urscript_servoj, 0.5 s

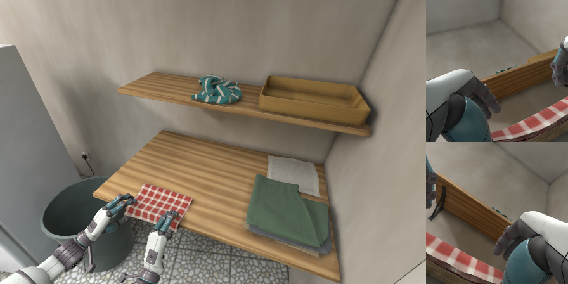R joints 34 34 -67 95 85 72 -59, 636 -102 792, 97 -2 -25, 25 -1 97, 58, tips 22 19 153, 30 96 155, 6 98 154. L joints 9 5 -6 93 -26 36 32, 638 89 793, 89 -39 -25, -22 11 -97, 57, tips 22 -19 153, 30 -97 155, 6 -97 154. Torso joints 502. Base. Camera 246 -393 1504, 78 26 -57, 33 -94 2
servoj([0.5984, 0.5981, -1.1652, 1.6544, 1.4840, 1.2625, -1.0257]) # right
rq_move(132) # right
set_thumb([0.022, 0.019, 0.153]) # right
set_index([0.030, 0.096, 0.155]) # right
set_middle([0.006, 0.098, 0.154]) # right
servoj([0.1567, 0.0849, -0.0968, 1.6253, -0.4516, 0.6251, 0.5513]) # left
rq_move(132) # left
set_thumb([0.022, -0.019, 0.153]) # left
set_index([0.030, -0.097, 0.155]) # left
set_middle([0.006, -0.097, 0.154]) # left
set_torso([0.502])
set_base([0.000, 0.000, 0.0000])

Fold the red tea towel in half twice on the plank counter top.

servoj([0.5954, 0.6030, -1.1604, 1.6731, 1.4867, 1.2590, -1.0391]) # right
rq_move(145) # right
set_thumb([0.022, 0.022, 0.153]) # right
set_index([0.030, 0.094, 0.154]) # right
set_middle([0.006, 0.094, 0.154]) # right
servoj([0.1530, 0.0898, -0.0992, 1.6438, -0.4511, 0.6129, 0.5565]) # left
rq_move(143) # left
set_thumb([0.022, -0.022, 0.153]) # left
set_index([0.030, -0.093, 0.155]) # left
set_middle([0.006, -0.094, 0.154]) # left
